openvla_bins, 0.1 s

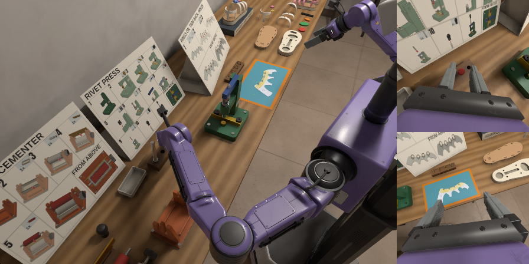R 489 -397 1221, -55 19 82, 59 -60 54, 94. L -113 7 1052, -22 -6 97, 95 -23 21, 34. Base. Camera 1649, 0 -66 -75

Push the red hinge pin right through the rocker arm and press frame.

128 128 128 128 128 128 255 128 130 133 126 127 127 92 128 128 128
